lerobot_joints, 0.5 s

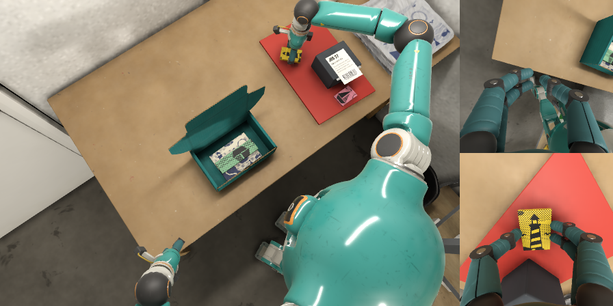R joints 54 88 -49 87 -89 76 -101, 462 -508 41, 2 -2 -100, 41 -91 2, 45, tips 0 -32 145, 12 30 146, -12 30 146. L joints 97 103 -83 134 -81 58 -41, 382 270 150, 18 -25 -95, -6 -97 24, 10, tips 0 14 145, 12 -13 147, -12 -12 147. Torso joints 448. Base. Camera 271 154 1112, 14 -21 -97, -82 -57 0
{"right_j1.pos": 54.4, "right_j2.pos": 88.1, "right_j3.pos": -49.0, "right_j4.pos": 87.2, "right_j5.pos": -89.4, "right_j6.pos": 75.7, "right_j7.pos": -100.7, "right_grip.pos": 36, "right_thumb_x.pos": 0.0, "right_thumb_y.pos": -32.3, "right_thumb_z.pos": 145.1, "right_index_x.pos": 11.5, "right_index_y.pos": 29.9, "right_index_z.pos": 146.4, "right_middle_x.pos": -11.5, "right_middle_y.pos": 29.7, "right_middle_z.pos": 146.4, "left_j1.pos": 96.5, "left_j2.pos": 102.7, "left_j3.pos": -82.6, "left_j4.pos": 133.9, "left_j5.pos": -80.7, "left_j6.pos": 58.2, "left_j7.pos": -40.6, "left_grip.pos": 8, "left_thumb_x.pos": 0.0, "left_thumb_y.pos": 13.9, "left_thumb_z.pos": 145.5, "left_index_x.pos": 11.5, "left_index_y.pos": -13.3, "left_index_z.pos": 146.6, "left_middle_x.pos": -11.5, "left_middle_y.pos": -12.5, "left_middle_z.pos": 146.7, "t1.pos": 448.2, "forward.pos": 0.0, "left.pos": 0.0, "turn_left.pos": 0.0}

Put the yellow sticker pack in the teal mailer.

{"right_j1.pos": 55.9, "right_j2.pos": 94.4, "right_j3.pos": -46.2, "right_j4.pos": 99.3, "right_j5.pos": -86.3, "right_j6.pos": 79.4, "right_j7.pos": -87.1, "right_grip.pos": 24, "right_thumb_x.pos": 0.0, "right_thumb_y.pos": -20.6, "right_thumb_z.pos": 142.3, "right_index_x.pos": 11.5, "right_index_y.pos": 21.2, "right_index_z.pos": 144.6, "right_middle_x.pos": -11.5, "right_middle_y.pos": 21.1, "right_middle_z.pos": 144.6, "left_j1.pos": 96.5, "left_j2.pos": 102.7, "left_j3.pos": -82.6, "left_j4.pos": 133.9, "left_j5.pos": -80.7, "left_j6.pos": 58.2, "left_j7.pos": -40.6, "left_grip.pos": 8, "left_thumb_x.pos": 0.0, "left_thumb_y.pos": 14.1, "left_thumb_z.pos": 145.5, "left_index_x.pos": 11.5, "left_index_y.pos": -13.7, "left_index_z.pos": 146.7, "left_middle_x.pos": -11.5, "left_middle_y.pos": -12.7, "left_middle_z.pos": 146.8, "t1.pos": 448.3, "forward.pos": -0.1, "left.pos": 0.1, "turn_left.pos": 0.0}
